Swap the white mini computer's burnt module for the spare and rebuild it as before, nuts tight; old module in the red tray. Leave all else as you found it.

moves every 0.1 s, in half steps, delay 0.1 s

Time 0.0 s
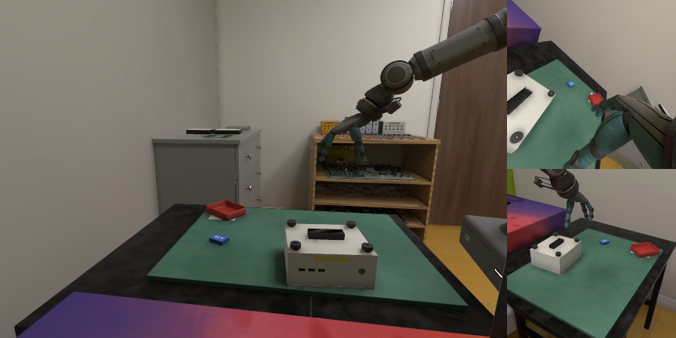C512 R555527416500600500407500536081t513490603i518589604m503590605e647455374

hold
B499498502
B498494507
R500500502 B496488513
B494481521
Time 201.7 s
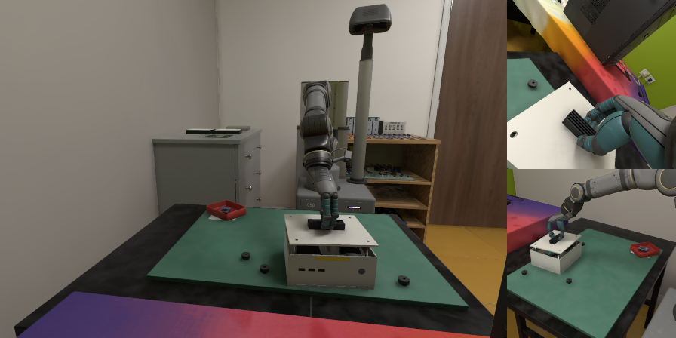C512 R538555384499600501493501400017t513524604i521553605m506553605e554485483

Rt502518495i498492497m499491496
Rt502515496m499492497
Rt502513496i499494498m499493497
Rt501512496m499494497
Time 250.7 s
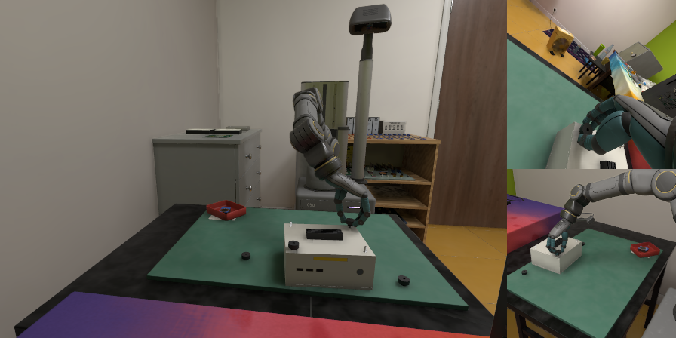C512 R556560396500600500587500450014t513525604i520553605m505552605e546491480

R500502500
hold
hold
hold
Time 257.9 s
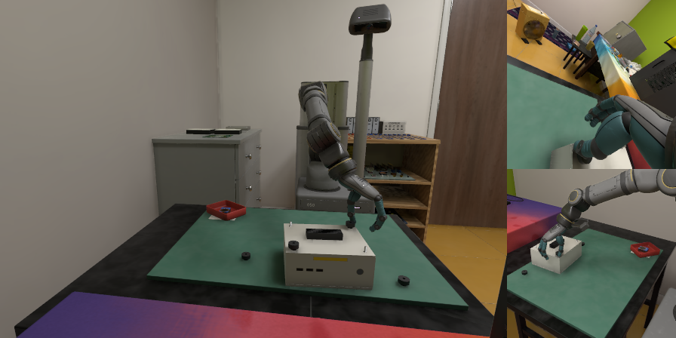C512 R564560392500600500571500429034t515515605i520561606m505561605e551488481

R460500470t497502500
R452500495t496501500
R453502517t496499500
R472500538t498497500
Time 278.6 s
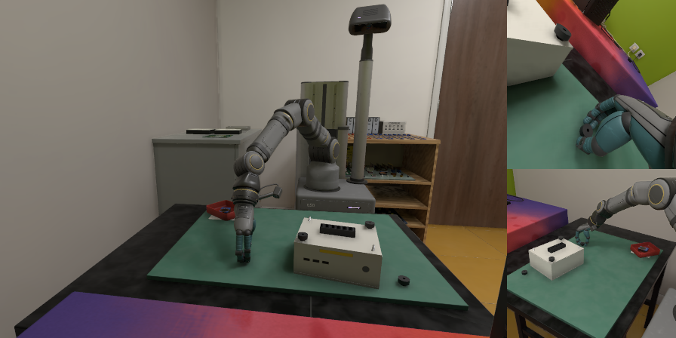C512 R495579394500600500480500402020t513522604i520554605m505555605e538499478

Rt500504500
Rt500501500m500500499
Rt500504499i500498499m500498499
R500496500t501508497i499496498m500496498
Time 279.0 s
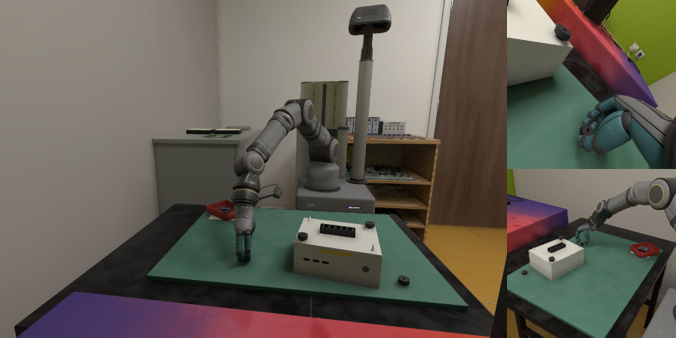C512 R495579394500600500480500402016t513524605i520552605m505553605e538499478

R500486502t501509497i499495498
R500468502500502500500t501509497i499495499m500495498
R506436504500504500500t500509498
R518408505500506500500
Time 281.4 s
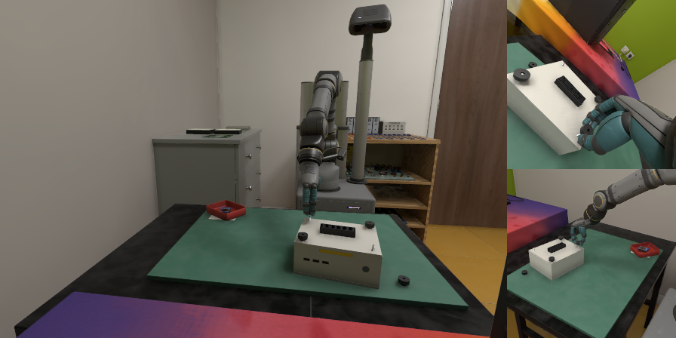C512 R535557407500600500465500406014t513525604i520551605m506553605e567475498

R500508500502502502500
R498510500
R498512500
R498510500500500500500
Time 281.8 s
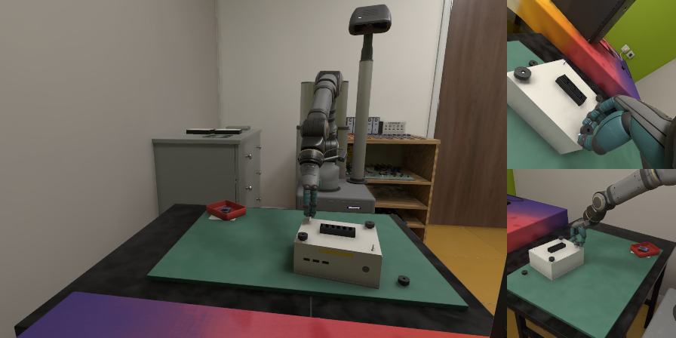C512 R535558407500600501464500407014t513525604i520551605m506553605e567475497

hold
R500504500
hold
hold
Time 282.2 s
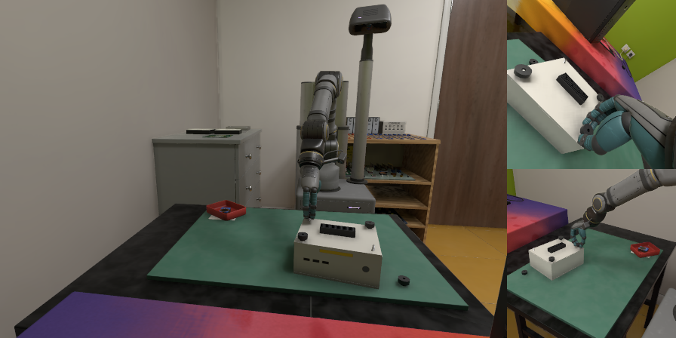C512 R535559407500600500464500407014t513525604i520551605m506553605e567475497

R498500500
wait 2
R500504500
R500506500
R500508500
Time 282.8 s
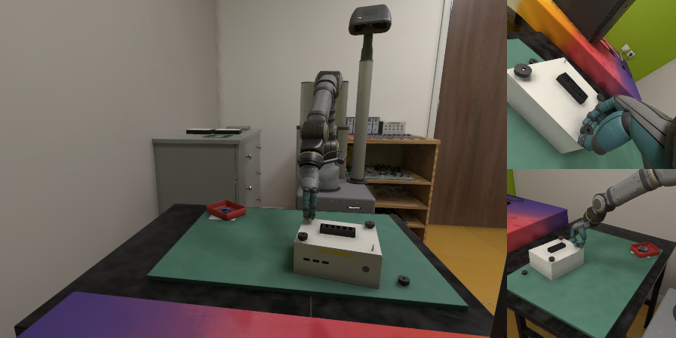C512 R535559407500600501464500407014t513525604i520551605m506553605e567475496

hold
hold
hold
hold
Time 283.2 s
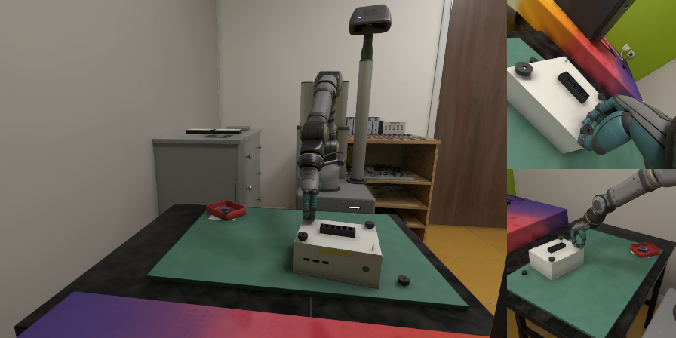C512 R535560407500600501464500407014t513525604i520551605m506553605e567475496

R500500500500516500500t501504499i500498499m500497499
R500500500500530500500t500499500i500499500m500499500
R500500500500542500500i500501500m500501500
R498500500500544500500t500498500i500502500m500502500
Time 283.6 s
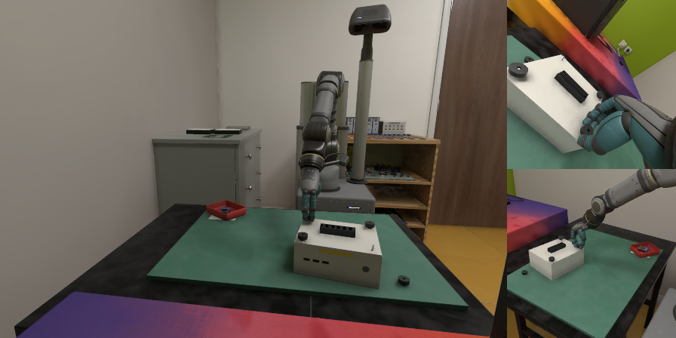C512 R535560407500600501454501411016t512524604i520552605m506554605e570475495

R496500498500534500500t500498500i500503500m500502500
R494498496t500497500i500503500m500502500
R494496494t500494500i500508500m500506500
R492494492
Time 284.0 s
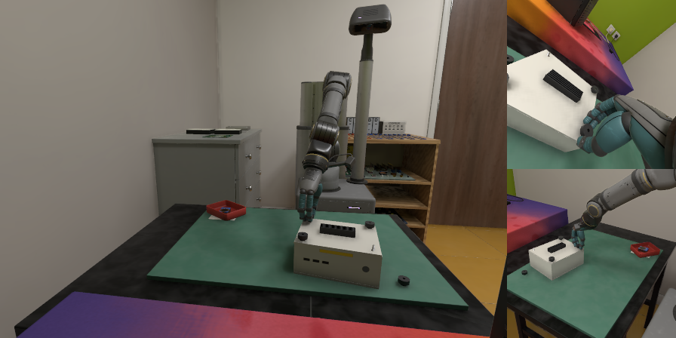C512 R535560407500600501442501419023t512521604i520556605m506557605e574476493

hold
hold
R498500498
hold
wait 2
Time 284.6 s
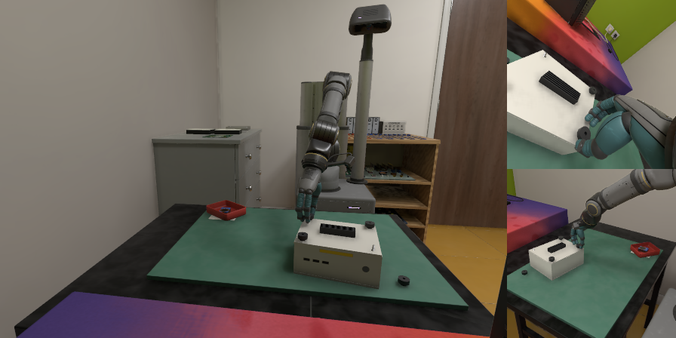C512 R534560406500600500442501419031t512517604i520561605m506561605e573476493

hold
R498500500
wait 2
R505500484
R510500467
R501500456
R487500453
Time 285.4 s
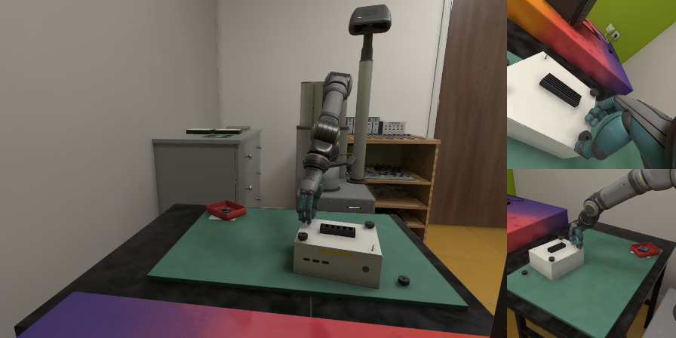C512 R535560402500600501442501419034t512515604i520561605m506561605e574478490

R466500468t501503500
R455500487
R455500511t499503500
R464500532t497502500
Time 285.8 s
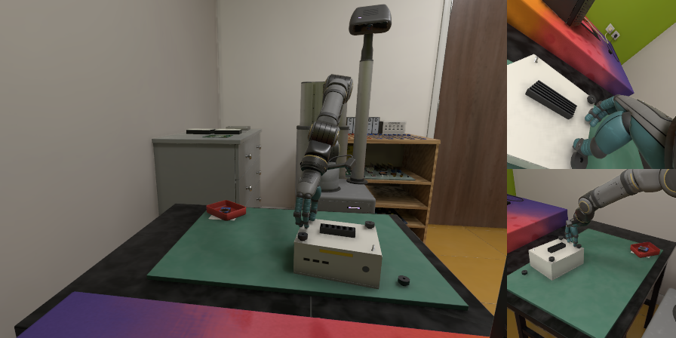C512 R530560399500600501442501419031t515518604i520561605m506561605e571480487

R485500545
R509500548t497499500
R530500532t498497500
R543500513
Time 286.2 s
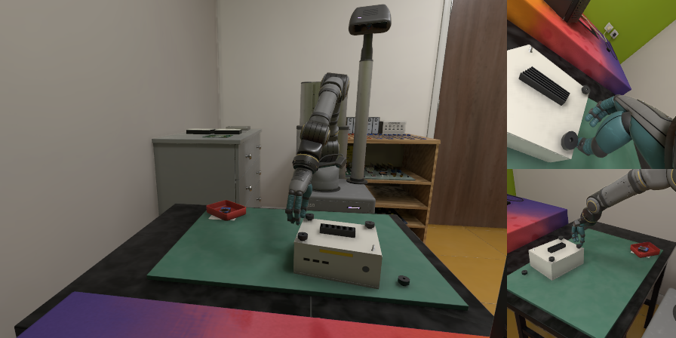C512 R529560405500600500442500419030t512519604i520561605m506561605e571477491

R543500487t500497500
R534500468
R513500455t503499501
R491500452
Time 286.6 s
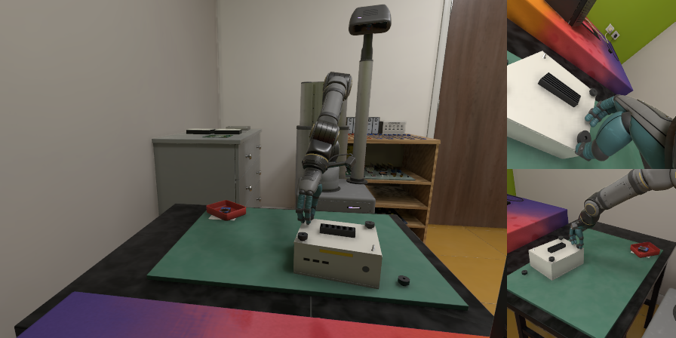C512 R535560403500600501442501419036t511513605i520561605m506561605e574478490

R468500466t503504500
R455500487t501506500
R455500511t500506499
R462500532t497504499
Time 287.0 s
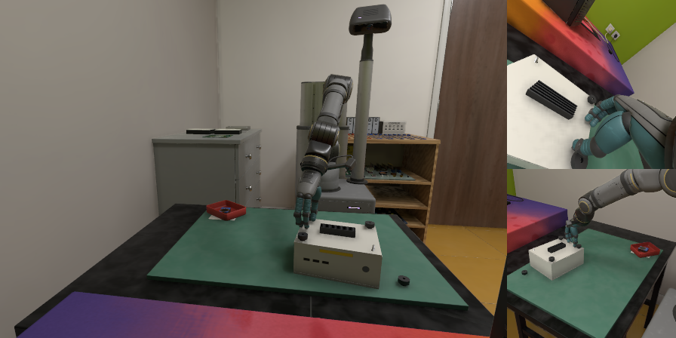C512 R530560399500600501442501419031t516518605i520561605m506561605e571480487

R485500545
R509500548t497499500
R532500532t498498500
R543500513t499497500
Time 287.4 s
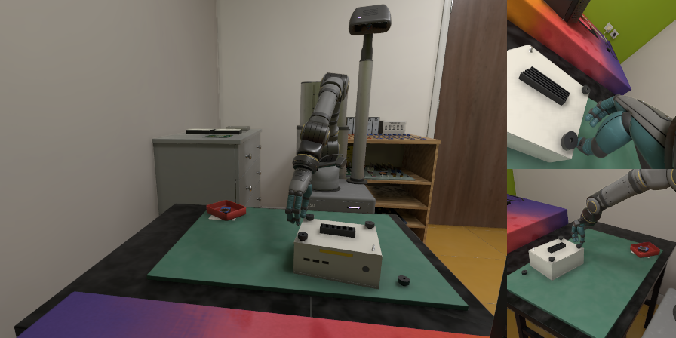C512 R529560405500600500442500419028t512520604i520561605m506561605e571477491

R543500487t501496501e530502496
R534500468e525510478
R513500455t504499501e514518465
R491500452e498520462
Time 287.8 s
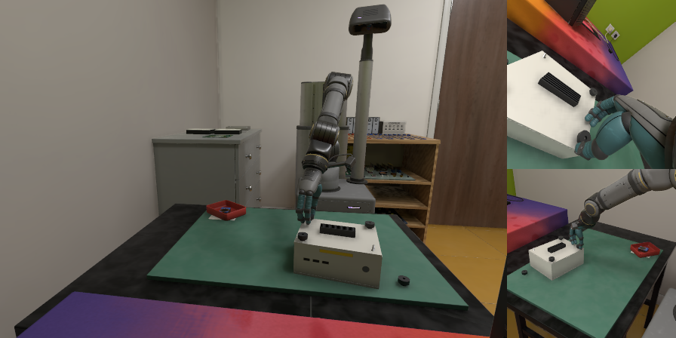C512 R535560403500600501442501419035t512513605i520561605m506561605e574478490

R468500466t502503499
R455500485t501504499
R455500511t499504499
R462500532t497503500
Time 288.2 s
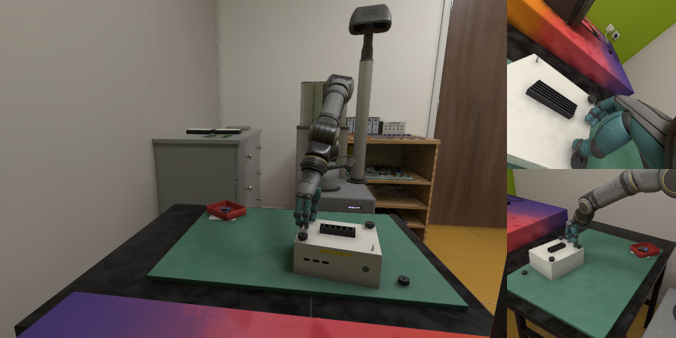C512 R530560399500600501442501419031t516517604i520561605m506561605e572480486

R485500545
R509500548t497499500
R532500532t497498500
R543500517t498497500
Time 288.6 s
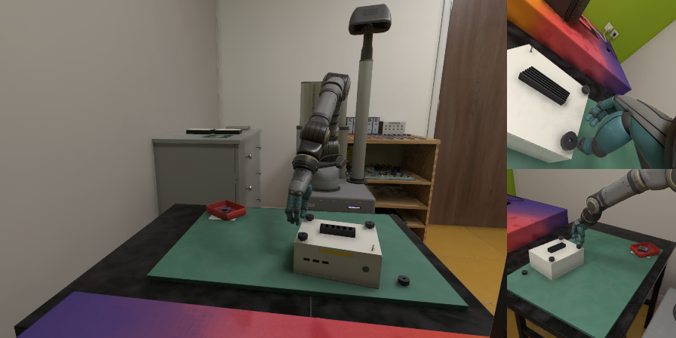C512 R529560405500600500442500419029t512520604i520561605m506561605e572477491

R536500504t500497500
Rt502497500
Rt503498501
hold
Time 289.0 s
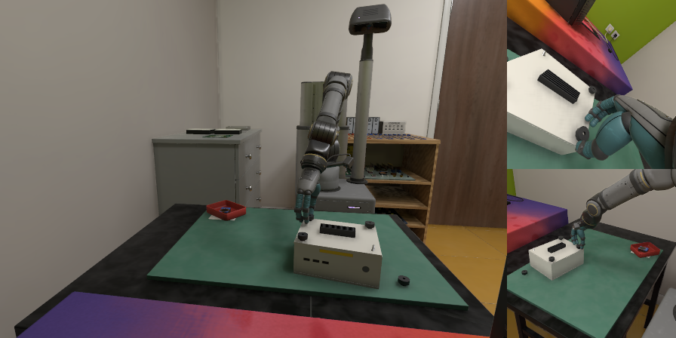C512 R534560406500600500442500419033t512516604i520561605m506561605e574477492

R500500500t501501500
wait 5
R507500484
R510500469
R503500456
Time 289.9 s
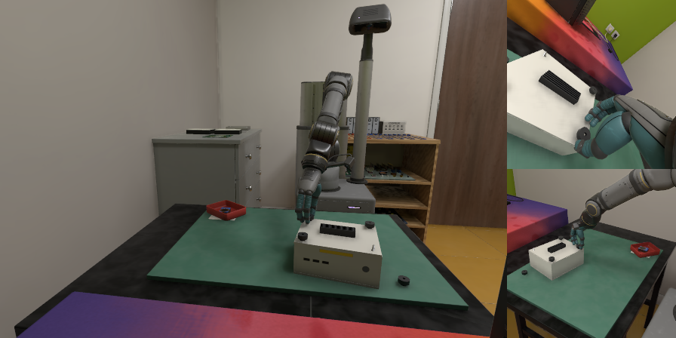C512 R534560404500600501442501419033t512516604i520561605m506561605e574477491

R487500453
R466500466t500503500
R453500485
R455500513t499503500
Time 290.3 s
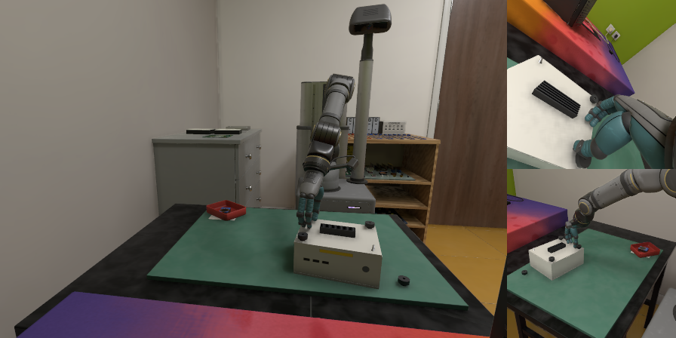C512 R532560398500600501442501419032t515517605i520561605m506561605e573480486

R464500532t497502500
R487500545
R509500548
R530500532t499498500
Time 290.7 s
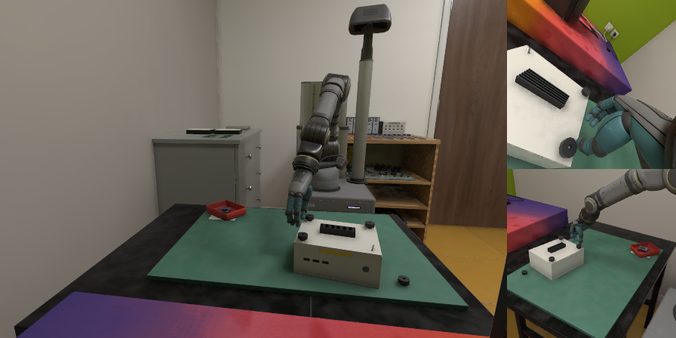C512 R528560404500600500442500419029t512519604i520561605m506561605e571478489

R543500515t500498500
R543500487t501497500
R534500468
R513500455t503499500
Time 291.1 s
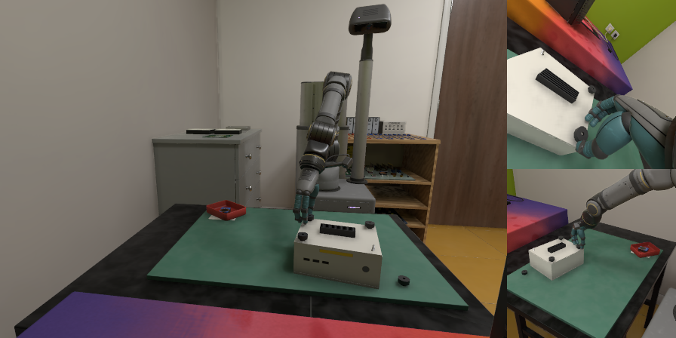C512 R534560404500600500442501419034t510514604i520561605m506561605e574477491

R491500452t503502500
R468500466t502504500
R455500485t501505500
R455500513
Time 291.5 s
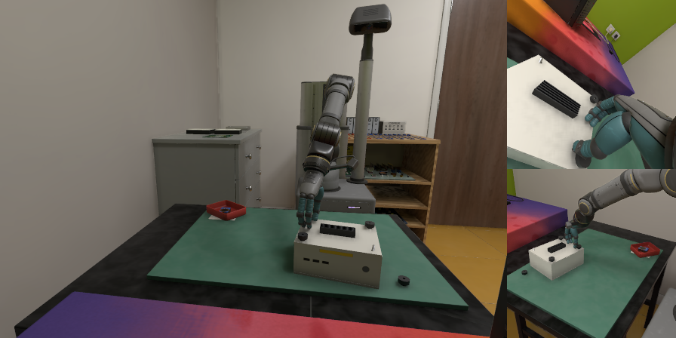C512 R532560398500600501442501419033t516516605i520561605m506561605e573480486

R464500532t498503499
R485500545t497501500
R509500546t496499500
R530500532t497497500
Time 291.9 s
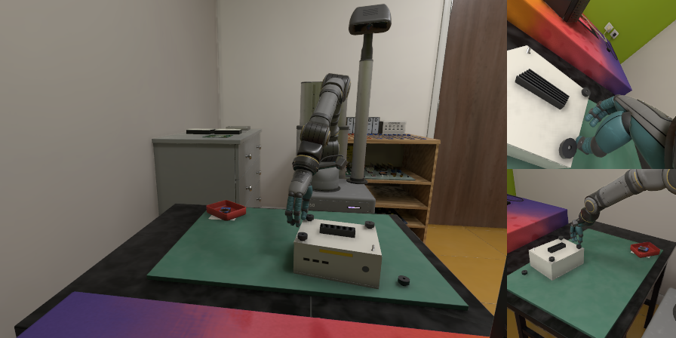C512 R528560404500600500442500419028t513520604i520561605m506561605e571478489

R543500517t498497500
R536500506t500496500
Rt502497501
Rt503498501
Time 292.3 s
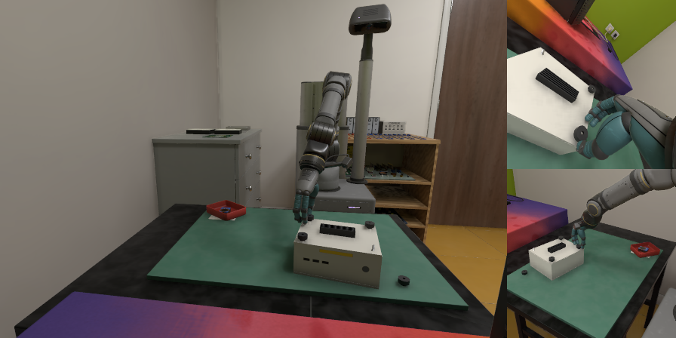C512 R533561406500600500442500419032t511516604i520561605m506561605e573477492

Rt502500500
Rt501501500
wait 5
R504500504t500506500i500495500m499494500
R506502508t500512500i500489500m499489500
R506502508t501505499i500499500m500499500
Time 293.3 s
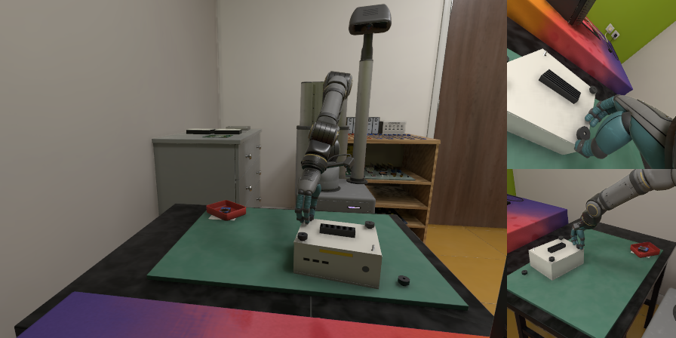C512 R534561406500600501442501419027t512518605i520559605m505558605e574476493

Rt502512496i499498499m500498498
Rt503521492i498494497m500495496
R500500500t503527488i498489496m499489495
hold
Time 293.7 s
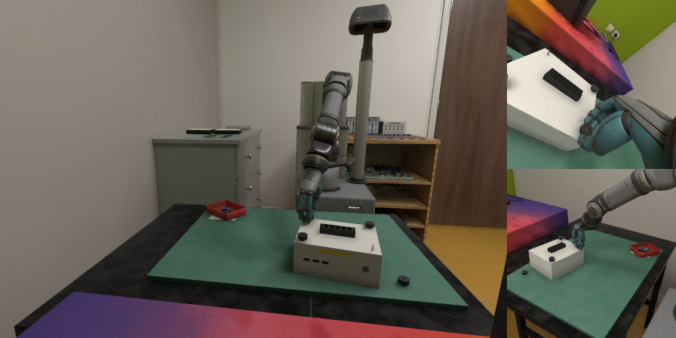C512 R535561407500600501442501419014t513527603i519554604m505554603e574476493

R500498498500506500500t503526488i499486495m500487495
R500498500500530500500m500487495
R500498500500560500500t503526488m500486495
R500498500500592502500i498487496
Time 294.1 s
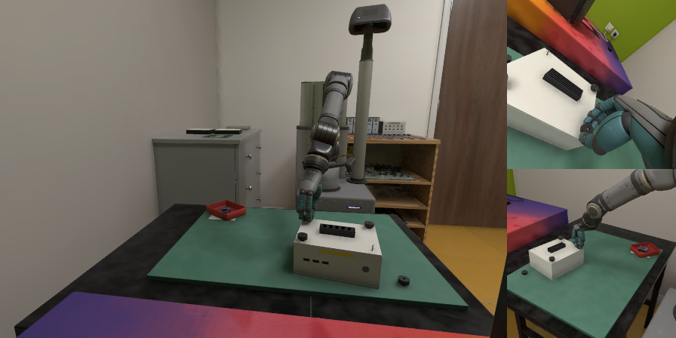C512 R535561407501600501436501423012t513528603i520553604m505553604e577477492

R500498498500616502500m500488495
R500496498500630502500
R500496498500634502500
R498498500500626502500
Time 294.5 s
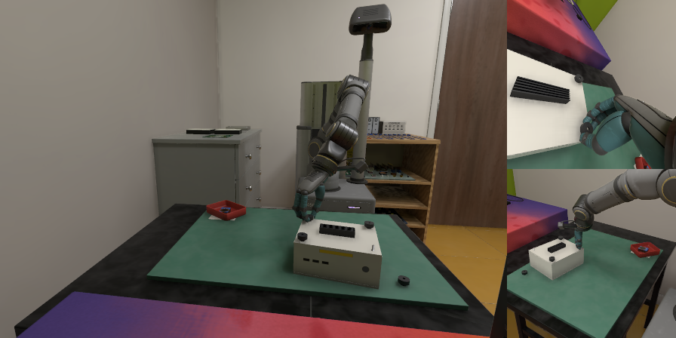C512 R535561407501600501404501471011t511528603i521553604m506553604e589485482

R498498500500610502500t506524490i497488496m499488495
R500498502500576502500t507518493i498492497m499491496
R500498502500544500500t509521491i498491497m499489495
Rt511524489i497490496m499487494
